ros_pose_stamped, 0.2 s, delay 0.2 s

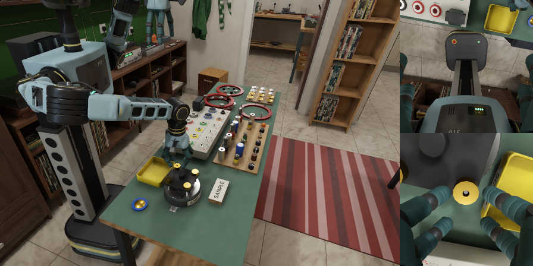R 511 -176 106, 0 0 -100, -100 -10 0, 30, tips 19 -23 131, 19 23 131, -19 23 131, -19 -23 131. L 412 0 510, 0 0 -100, 0 -100 0, 112, tips 19 66 131, 19 -66 131, -19 -66 131, -19 66 131. Base. Camera 702 -811 680, -14 82 -56, 98 19 3
right_pose: {position: {x: 0.5106, y: -0.1759, z: 0.1057}, orientation: {x: 0.740, y: -0.672, z: -0.001, w: 0.000}}
right_gripper: {position: 0.0299}
right_thumb: {thumb_x: 0.0191, thumb_y: -0.0227, thumb_z: 0.1309}
right_index: {index_x: 0.0186, index_y: 0.0234, index_z: 0.1309}
right_middle: {middle_x: -0.0186, middle_y: 0.0228, middle_z: 0.1312}
right_ring: {ring_x: -0.0186, ring_y: -0.0229, ring_z: 0.1311}
left_pose: {position: {x: 0.4118, y: 0.0002, z: 0.5100}, orientation: {x: -1.000, y: 0.000, z: 0.000, w: 0.001}}
left_gripper: {position: 0.1117}
left_thumb: {thumb_x: 0.0186, thumb_y: 0.0661, thumb_z: 0.1310}
left_index: {index_x: 0.0186, index_y: -0.0661, index_z: 0.1310}
left_middle: {middle_x: -0.0186, middle_y: -0.0661, middle_z: 0.1310}
left_ring: {ring_x: -0.0186, ring_y: 0.0661, ring_z: 0.1310}
base: {forward: 0.0000, left: 0.0000, turn_left: 0.000}

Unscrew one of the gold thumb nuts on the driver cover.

right_pose: {position: {x: 0.5282, y: -0.1854, z: 0.1056}, orientation: {x: 0.262, y: -0.965, z: 0.001, w: 0.001}}
right_gripper: {position: 0.0216}
right_thumb: {thumb_x: 0.0191, thumb_y: -0.0177, thumb_z: 0.1309}
right_index: {index_x: 0.0186, index_y: 0.0194, index_z: 0.1309}
right_middle: {middle_x: -0.0186, middle_y: 0.0178, middle_z: 0.1312}
right_ring: {ring_x: -0.0186, ring_y: -0.0180, ring_z: 0.1311}
left_pose: {position: {x: 0.4119, y: 0.0000, z: 0.5099}, orientation: {x: -1.000, y: 0.000, z: 0.000, w: 0.001}}
base: {forward: -0.0001, left: 0.0000, turn_left: 0.000}
